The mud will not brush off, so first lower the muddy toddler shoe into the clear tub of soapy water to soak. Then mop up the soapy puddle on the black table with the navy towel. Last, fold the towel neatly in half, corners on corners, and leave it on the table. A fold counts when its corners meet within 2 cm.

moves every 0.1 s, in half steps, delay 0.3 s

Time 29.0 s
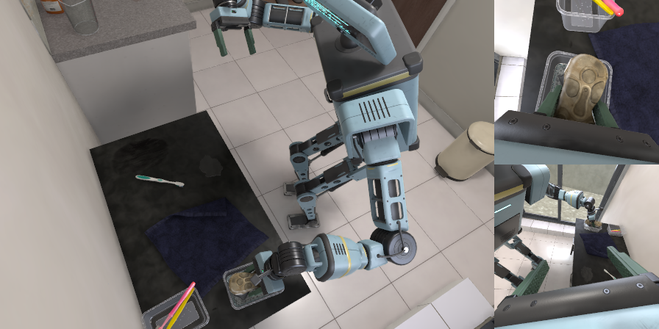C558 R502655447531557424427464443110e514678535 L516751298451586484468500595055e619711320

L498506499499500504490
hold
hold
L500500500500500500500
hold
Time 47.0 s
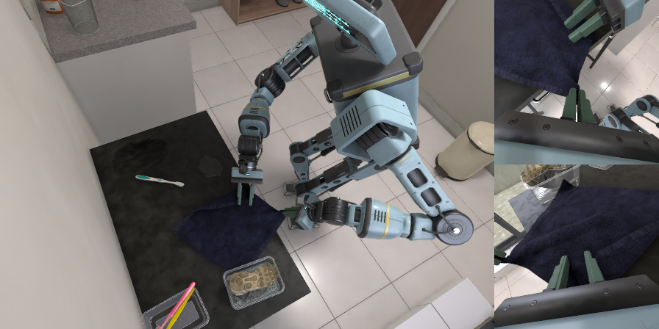C558 R514758369498565424400499503030e536719484 L550755361445578530548500588004e655696331

R502506501501500498493
R502506501501500498495
hold
hold
hold
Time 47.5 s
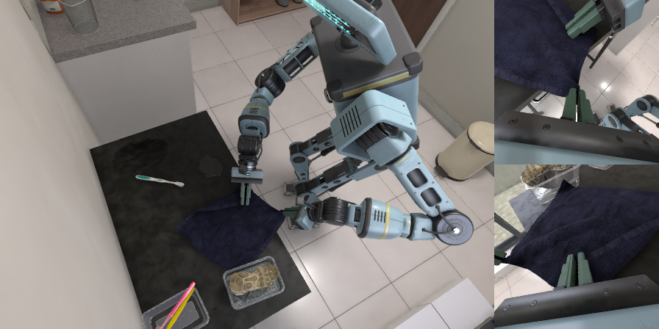C558 R514758369498565424400500503005e536719484 L550755361445578530548500588004e655696331

hold
R502506501502500501490
hold
hold
R500500503 L496494499500504500500
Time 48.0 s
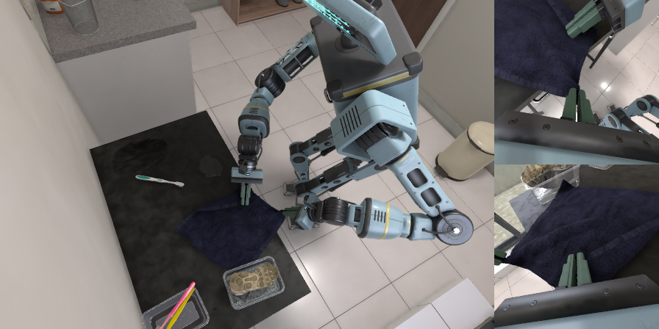C558 R514758369498565424400500503004e536719484 L550755361445578530548500588004e655696331

R500492507504500498500 L493488500500508500500
R499478512506500499500 L490480497498512499500
R499464514507500500500 L485472496498518499500
R499452517508500499500 L478462496500524497500
R498448519508500499500 L476458495500526497500
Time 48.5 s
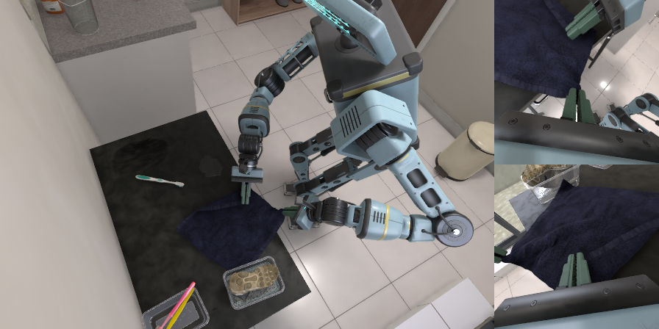C558 R514757370498566425400500503004e536718485 L549753361446578532551500586004e654695330

R498450519508500499500 L478460496500526497500
R499460517507500500500 L482466497498522499500
R500472510506500499500 L487476497498516499500
R500482507 L491484498498510499500
R500490503 L496492499
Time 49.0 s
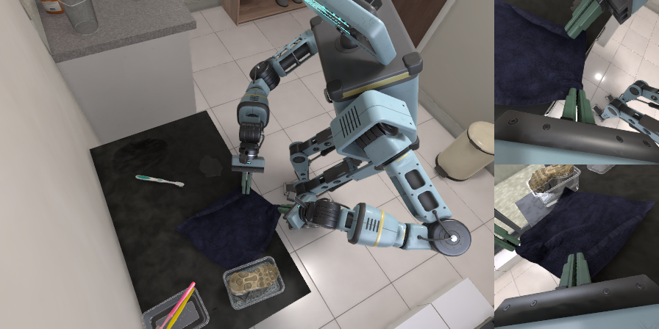C558 R514744374498572430400500503004e530713487 L544743360456579542568500573004e644689320

hold
hold
hold
hold
hold
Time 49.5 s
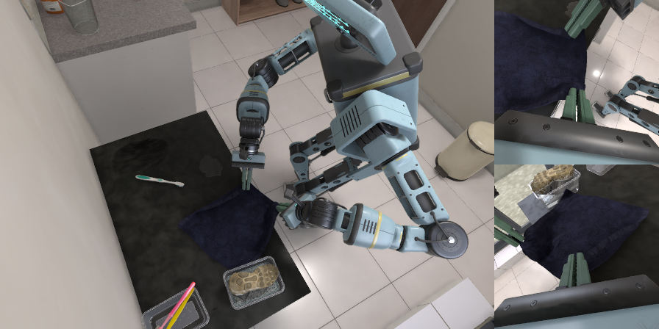C558 R514741376498573432400500503004e529711488 L542740360459580544572500569004e640687317

R500490507500502500500 L498492499502500501500
R498478516500504500500 L496480499
R494462531500508500500 L491462498502502501500
R492446544502512501500 L490448497503502502500
R489430557502516501500 L488434496503500502500e496492495
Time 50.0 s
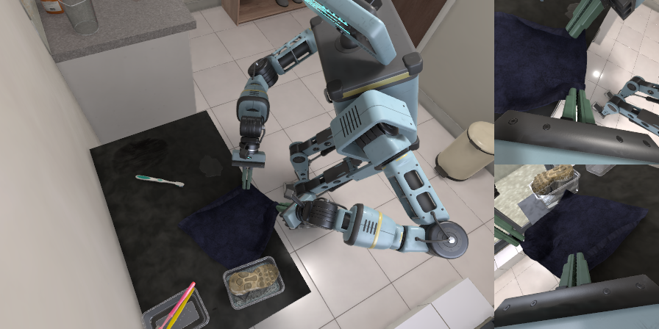C558 R514739377498573432400500504004e528711489 L542739359458579544572500569004e640688318

R490422563500518500500 L487422497502500504500
R484414561500516500500 L485416496502500504500
R479410554498514499500 L482412494503498502500
R474408548497512500500 L483410492502494501500
R470408543496510502500 L483408492502492501500
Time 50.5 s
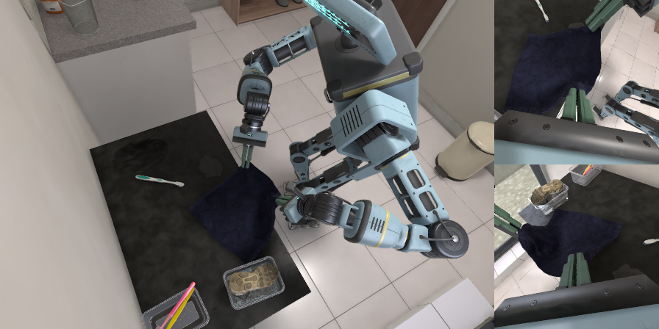C558 R512724388490573432401500515004e523707499 L539725359457578546573500569004e639687317

R465406539496510502500 L480406493502492501500
R458410536497510500500 L472412494500492500500
R439424534496510502500 L452424501502492501500
R420440535496512502500 L431442511503492502500
R404462533497514500500 L413462519502490504500
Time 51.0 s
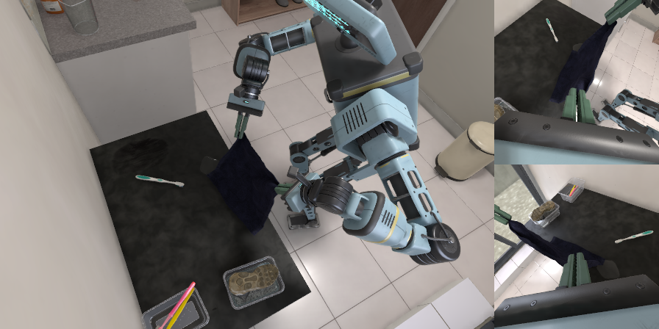C558 R503697402481571432404500527003e517697506 L534697357453576544568500573004e631685313

R397472529497514500500 L400474522502490504500
R394482530496514502500 L396480524504490505500
R394480530498514503500 L396482524504490505500
R394482530498514503500 L398484525502492504500
R395480528498514503500 L396484524504492505500e411450510
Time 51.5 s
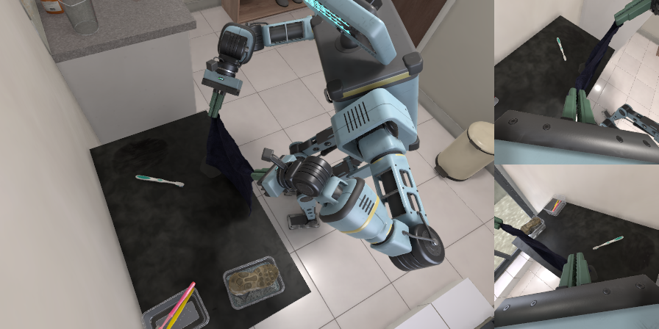C558 R483685410474569432407500536003e514688510 L516685360448575542563500578004e610672306

R396484531497514500500 L395486525502490507500e412460516
R404490533497514500500 L404492527501490506500
R444518543498512503500 L444520537499492502500
R490548553500508503500 L490550546498494499500
R533566553 L535568550498498496500
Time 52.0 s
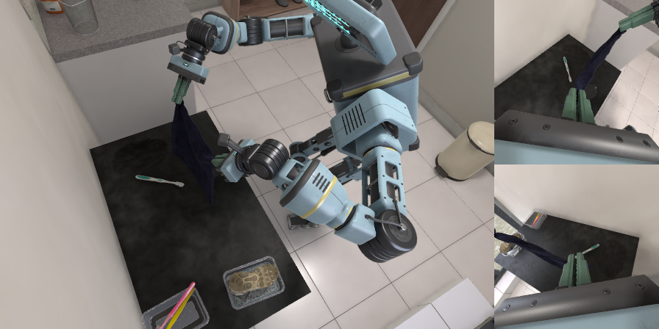C558 R452680419465567434412501548003e512680510 L486680368442571539556500583004e586658308

R558568547501502498500 L560572546496502495500
R572570545502502497500 L572570545495506494500
R573570546505500496500e528562562 L574568544495510494500
R573572546508500496500 L573570546495514494500
R570574543509500494500 L568572542495516494500
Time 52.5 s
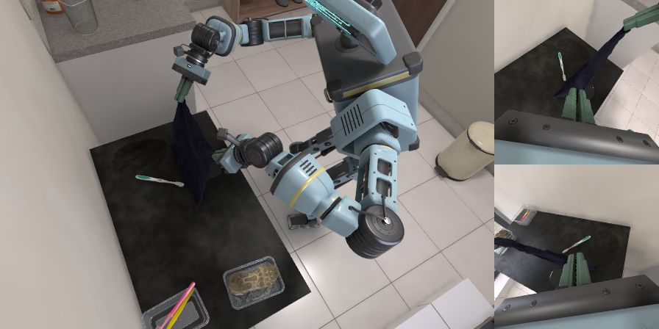C558 R456694431460566436415500553003e515690522 L489695380443573537554500584004e579656310

R562582540510500493500 L562580540493516492500
R551586532509500492500 L553586533495518494500e487522500
R534586521509500494500 L536586522496518495500e488524503
R517578511508498496500 L518576509498514496500e488520503
R506558505505500496500 L508556503500510497500e486508505
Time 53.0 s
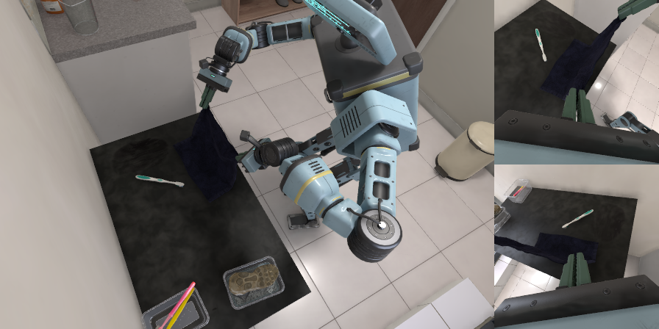C558 R473714443463572441415500553003e523704537 L507714392453578540565501576004e581661309

R502536501504500498500 L503538502500508500500e490500503
R502516501 L500518500
R502508501501500498500
hold
hold
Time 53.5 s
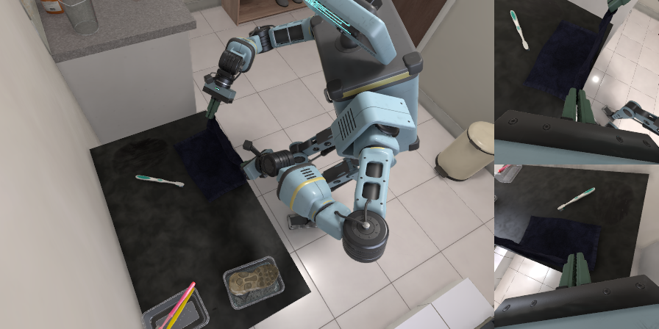C558 R477729445466576445415500552003e528711541 L511730395458580544573500569005e577664310

hold
hold
hold
hold
R506498489 L504498488500498500500
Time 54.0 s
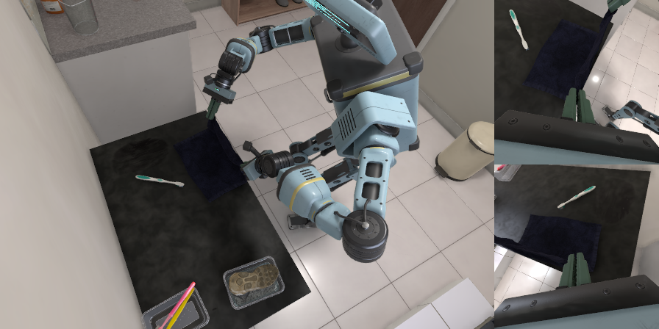C558 R477730445466577445415500552003e528711541 L511730394458580544573500568005e577664310

R515494477499498502500 L511496473500496500500
R532490459499496502500 L519492452500494500500
R543488444499496502500 L525488434500490500500
R553484427498494503500 L532484416500488500500
R560482418496492502500 L536484404500486497500
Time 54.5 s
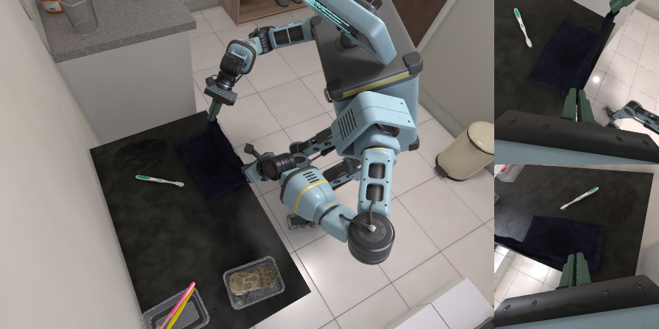C558 R479729442467576444414500551003e528712539 L512730390457579543571500570005e581665309

R564476416496492502500 L537480402501484498500
R563470417496494502500 L533470402500482500500
R557454425 L525452408500478503500
R551436433499498502500 L518438418500474503500e573528520
R549424439 L513428424502470504500e555522520
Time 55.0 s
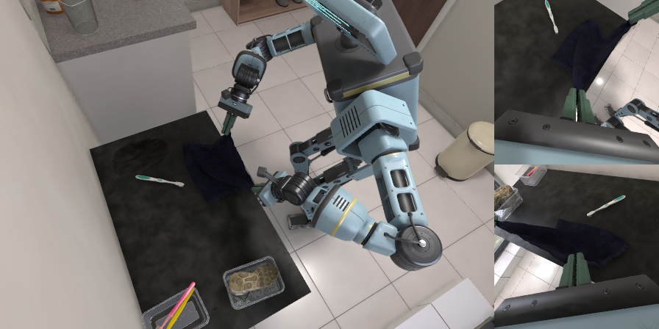C558 R495724421469574440411500546003e526713526 L521725367452579538562499579004e611673307

R547420445500500500500 L513422430502472504500e542520517
R544414463499504502500 L519412449502478504500e529514512
R542408482497506500500 L525408471502486504500e515510507
R538400499496508502500 L530400493501494506500e508508503
R532406507495510504500e481434475 L529406505501498506500
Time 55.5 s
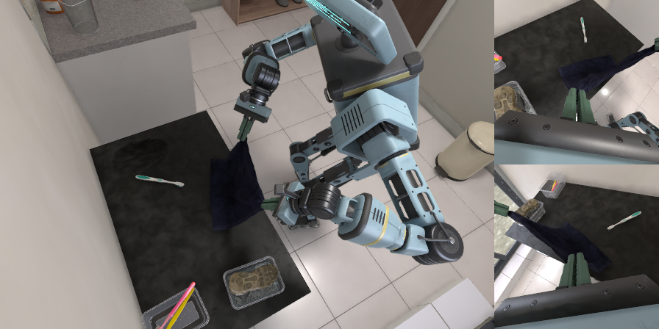C558 R508706404469573439411500545003e522706506 L526706346442577527541500591004e630682312

R508444503495518504500e480440493 L506444502501500506500
R475494496497526500500e491470496 L475494493502500504500
R443534486500528500500 L444534485
R423554479500524500500 L426554478
R410550476499520502500 L411550475
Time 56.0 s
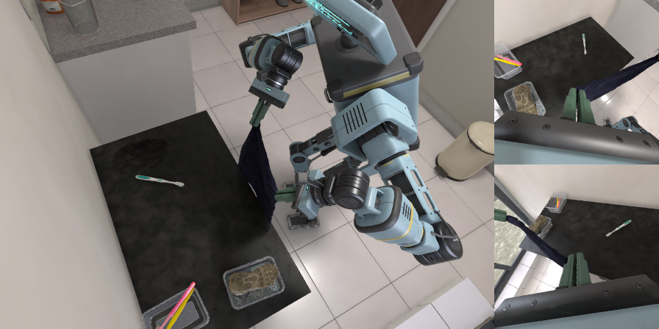C558 R515686404461570440416500554003e517692496 L532686344437574525537500593004e631683313

R401536475499516502500 L401534472
R395528473499510502500 L396528471
R395526473 L398528472
R395528473498498503500 L396530471
R398532472496494505500 L396532471
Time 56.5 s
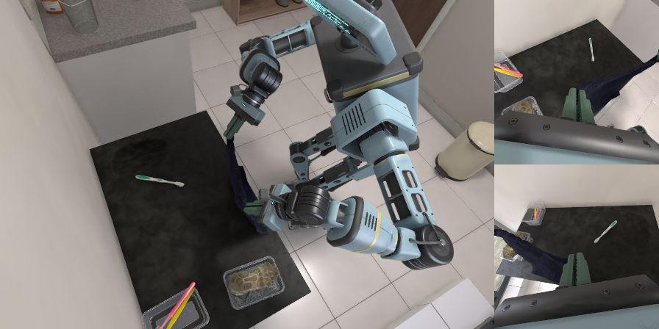C558 R493696397449569449429500571003e518693495 L509697338437573526537499593004e619677308

R399536473495492506500 L399536473
R404538474495492506500 L404540474
R423548479492494507500e505496484 L423550479e427486510
R447556487492496507500e511520486 L448558485
R469548494495498506500 L472552491
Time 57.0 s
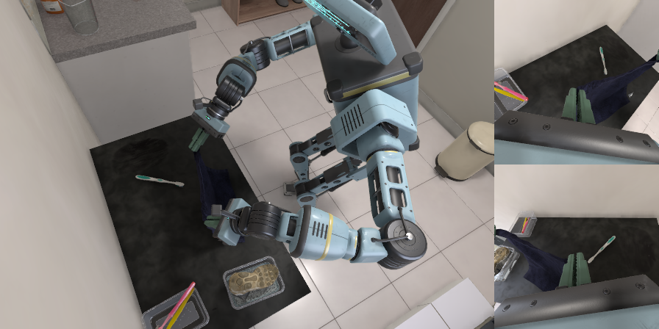C558 R468704391449567446427500569003e519691490 L485704331437573526537499593004e596666306

R484536498496500505500 L484534495
R493518500498500503500 L492516497
hold
hold
hold
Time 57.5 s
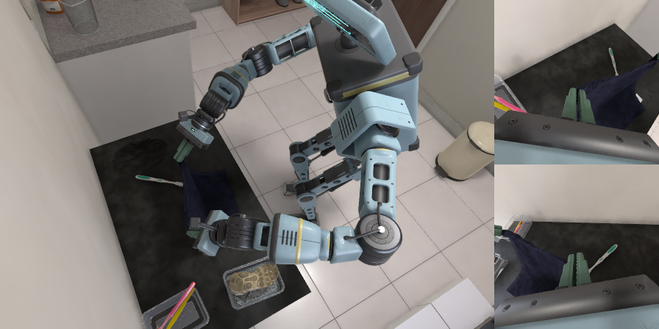C558 R455716387448562441425500567003e521694486 L471716328437573526537500593004e583664308

hold
hold
R506506505501502498500 L506506505
R514516511505504496500e496500512 L511514511
R524530518508508493500e494502518 L523526520
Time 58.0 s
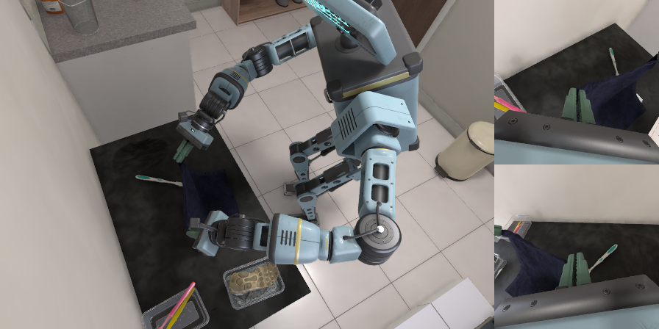C558 R455716387448561441425500566003e521694486 L471717328437573526537500593004e583664308

R533540526509510492500e496512522 L532538527498500499500
R544552528510512490500 L543548530498498496500
R554556529509514492500 L551554529498498496500
R559558525507512490500 L557556524498500496500
R560558521506510492500 L563558520496500495500
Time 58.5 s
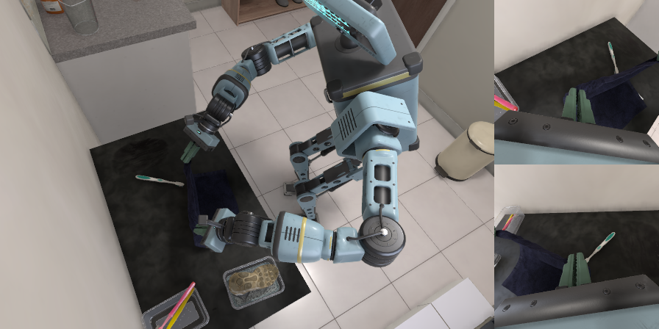C558 R461723391447567448429500571003e520696490 L477723333437573525537500593004e586666308

R559560518506504495500 L561558516498500496500
R556560515506498495500 L557558514500500497500
R550556513505494494500 L553554510
R541546512504492495500 L542546507
R528536509502494497500 L532534504
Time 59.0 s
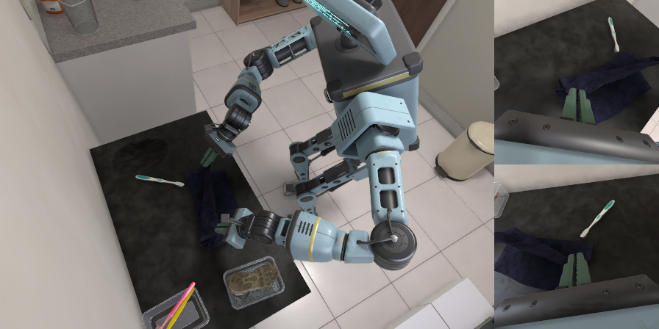C558 R477739397448574456435499576003e523706495 L492739338439576523537501593004e595669306

R519524505502496497500 L520522503
R509510502 L509512502
L503504500
hold
hold
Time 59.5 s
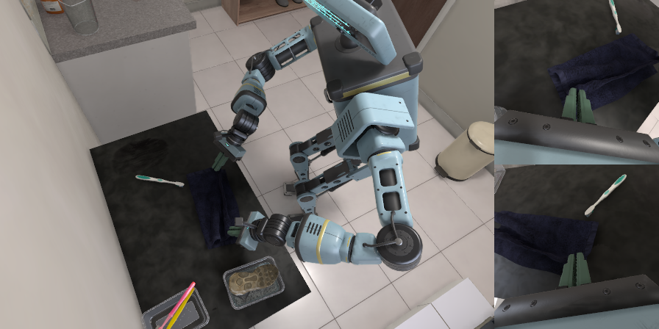C558 R485749400453577456431500573003e526712499 L501748340440576523537500593004e600671306

hold
hold
hold
R502500501 L500500497
hold
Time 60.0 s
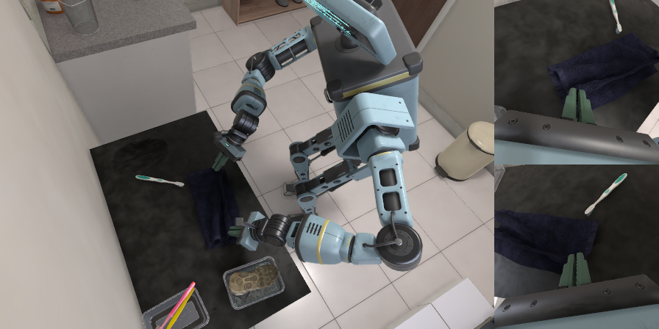C558 R485749400453577456431500573003e526713499 L501748340440576523537500593004e600671306

hold
hold
hold
R503506502 L504506501
R508514503 L510512500
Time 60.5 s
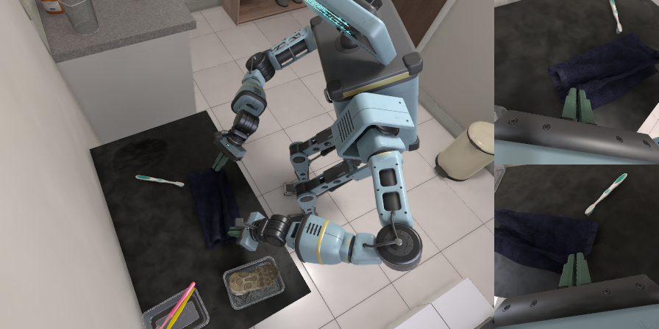C558 R486749400453577456431500573003e526713499 L501748340440576523537500593004e600671306

R514520505 L514520501
R516522505 L517522501
R514522505 L516522502501500498500
R510516503 L513516503
R506510502 L507508500
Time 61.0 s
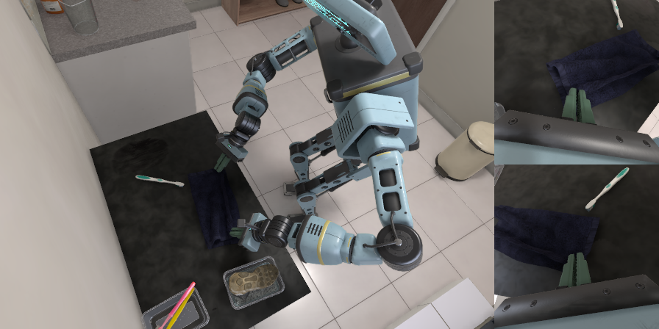C558 R487752400454577456431500572003e527714500 L503751340440576523537500593004e601672306

hold
hold
hold
R501500498 L504502495
R504498495 L506502492
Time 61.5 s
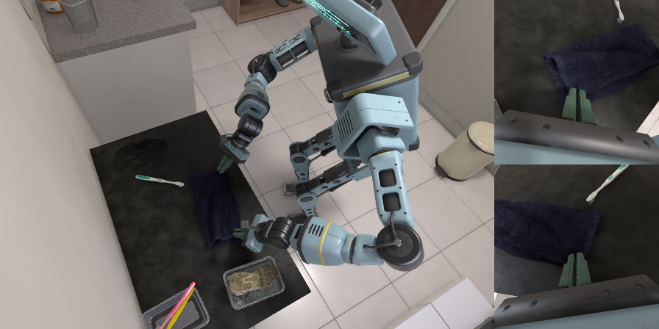C558 R490755401453577456431500573003e528716501 L506754341440577524537499593004e601672306

R503498492 L507502490497500500500
R502500494 L504500491
L505500494
R500500500
R500500500
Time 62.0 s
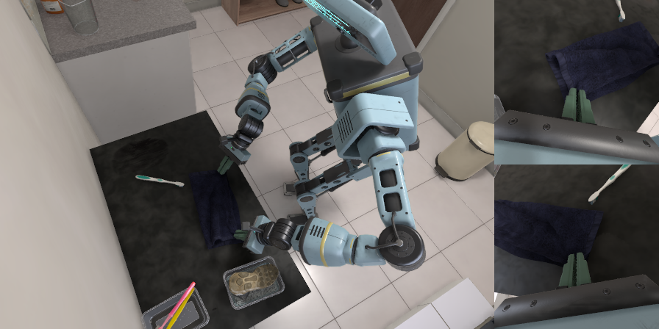C558 R490755399454577456431500573003e529716500 L507754339440577524537500593004e603672306

hold
R500500500500500500540 L498500499500500500540
R500500500500500500540 L498500499500500500540
R500500500500500500540 L500500500500500500540
R500500500500500500532 L500500500500500500536
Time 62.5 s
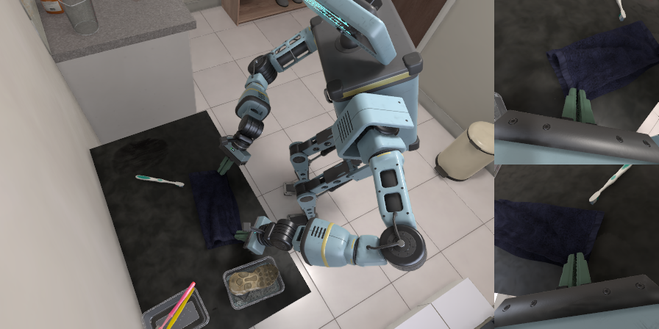C558 R490755399453577456431500573003e529716499 L507754339440577523537500593004e604672306

hold
hold
R500498500 L500498500
R500490500 L500490500
R499478502 L500478500
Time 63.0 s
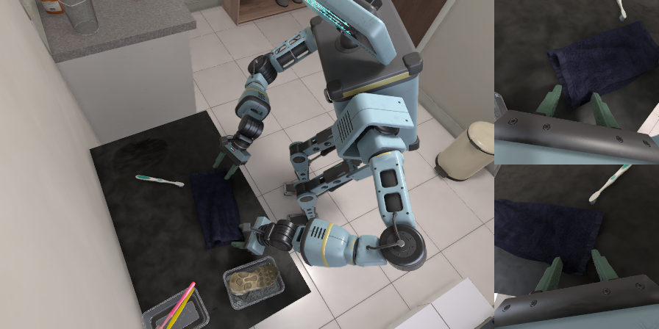C558 R490755399453577456431500573056e529716499 L507755338440577523537500593056e603672306

R496460505499502502500 L501460496
R497444508499504502500 L500442493
R496428512499506502500 L501428488
R495418516498508503500 L505418484
R497424518496508505500e480470510 L507424485
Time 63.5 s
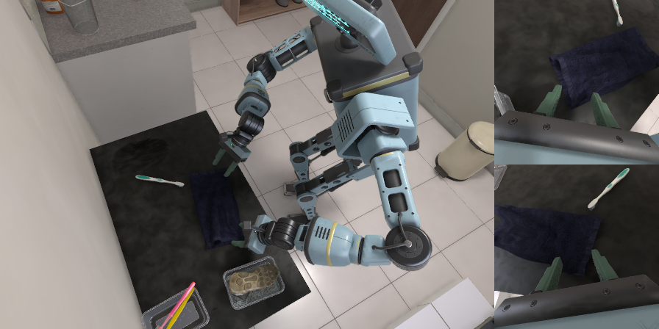C558 R490749400452576456432500573056e528715500 L507748338440577523537500593056e607673306

R498436516496508505500 L505438486e528518506
R497454510498506503500 L503456490e518512503
R498472506499504502500 L500470493
R499488504 L502488497501500498500
hold
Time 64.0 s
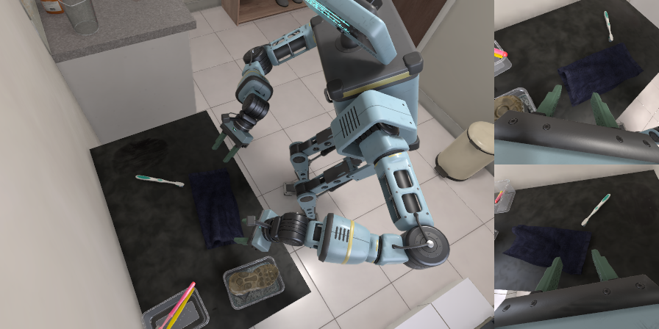C558 R489730404447573457437500578056e523708502 L508729334440577523537501593056e617675307

R500500500
hold
hold
hold
hold
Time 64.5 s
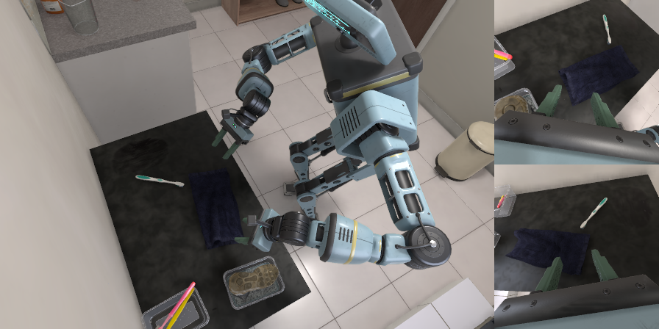C558 R489727405446573458438500578056e522707502 L509726333440577524537500593056e618676308

hold
hold
R501512498
R501524498
R504544498
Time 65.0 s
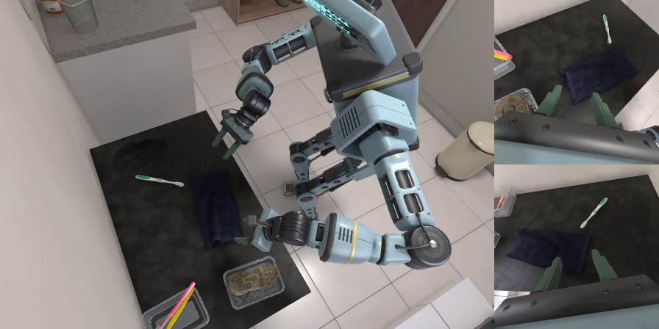C558 R489727405446573458438500578056e522707502 L509727333440577524537500593056e618676308

R506560495
R508574493e509514502
R506578492e504508501
R504570495e508514499
R505558496
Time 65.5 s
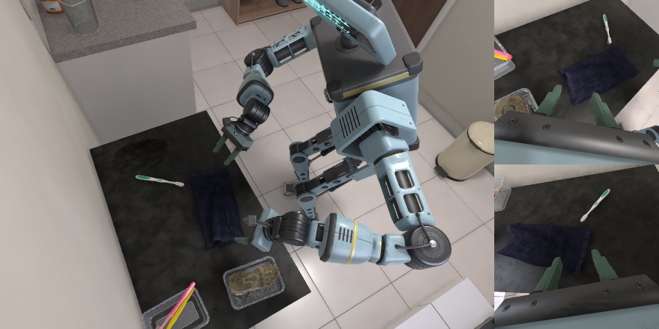C558 R490738404446573458438500578056e524711502 L509727333440577524537500593056e618676308

R504540498
R503532500
R501526498
R500522500
R500514500
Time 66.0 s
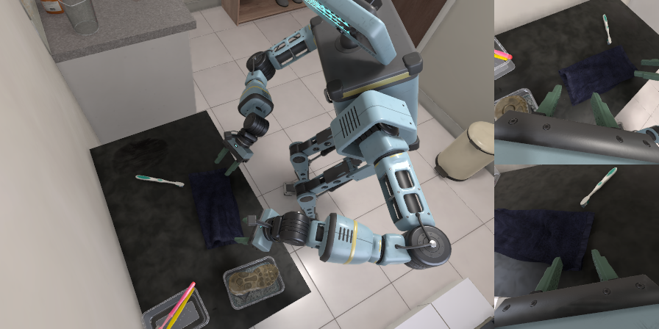C558 R491754403446573458438500578056e527715502 L509727333440577524537500593056e618676308

hold
hold
R500490500
R499478502
R491470511
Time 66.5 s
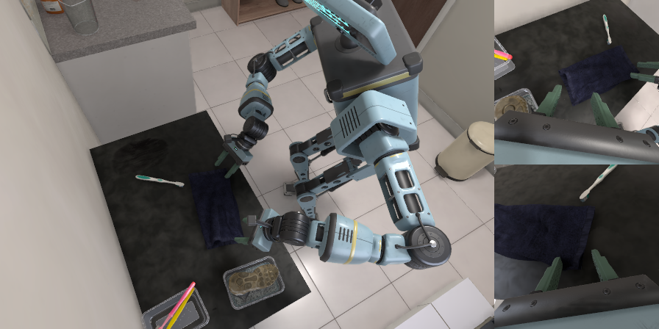C558 R491757402446573458438500578056e528717502 L509727333440577524537500593056e618676308

R486470522
R481482531
R483500529
R487516520
R494524508
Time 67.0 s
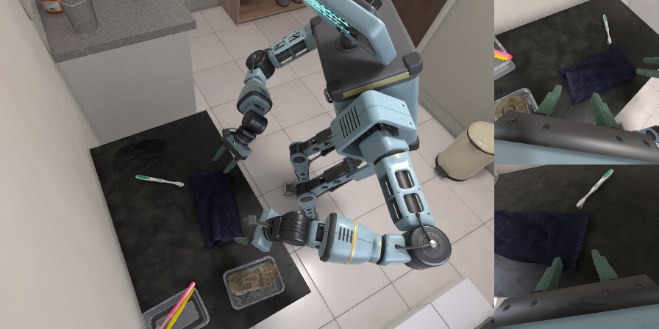C558 R489752405446573458438500578056e526715505 L509727333440577524537500593056e618676308

R499526502
R500522500
R501514498
hold
hold
